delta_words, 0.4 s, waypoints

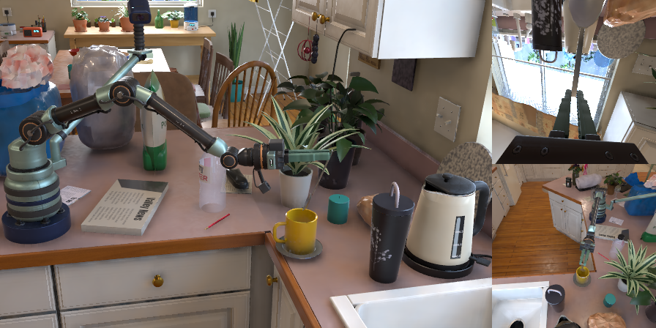R 203 471 1217, 99 -10 -11, 12 1 99, 10. Camera 743, 1 38 92, 100 -2 0

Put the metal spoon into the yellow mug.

R left 10 down 46 near 3 tipaway 0 close 5
